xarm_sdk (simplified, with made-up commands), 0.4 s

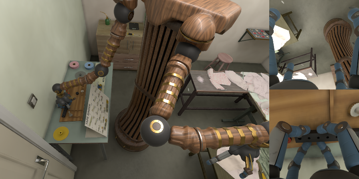R 599 -464 32, 0 0 -100, 100 -5 0, 34, tips 0 -27 177, 26 -3 176, -3 27 177, -28 4 176. L 219 691 601, 0 0 -100, 94 -34 0, 195, tips 0 110 179, 110 0 179, 0 -110 179, -110 0 179. Base. Camera 734 451 1339, -48 -38 -79, -71 70 10
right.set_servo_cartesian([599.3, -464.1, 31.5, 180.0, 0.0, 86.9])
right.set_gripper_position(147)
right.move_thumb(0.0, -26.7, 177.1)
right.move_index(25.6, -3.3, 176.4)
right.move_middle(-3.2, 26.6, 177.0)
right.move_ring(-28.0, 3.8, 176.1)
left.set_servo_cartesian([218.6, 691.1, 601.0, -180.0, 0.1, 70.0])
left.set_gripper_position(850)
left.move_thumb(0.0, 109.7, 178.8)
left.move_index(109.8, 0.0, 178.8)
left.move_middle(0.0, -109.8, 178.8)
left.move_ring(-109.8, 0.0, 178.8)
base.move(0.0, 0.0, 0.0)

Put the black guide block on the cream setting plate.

right.set_servo_cartesian([572.9, -471.1, 80.4, 179.9, -0.1, 86.9])
right.set_gripper_position(81)
right.move_thumb(0.0, -9.8, 167.8)
right.move_index(4.6, 6.3, 164.4)
right.move_middle(4.3, 2.6, 164.0)
right.move_ring(-5.0, -7.3, 164.1)
left.set_servo_cartesian([218.5, 691.3, 600.9, -180.0, 0.0, 70.0])
base.move(0.0, -0.1, 0.0)
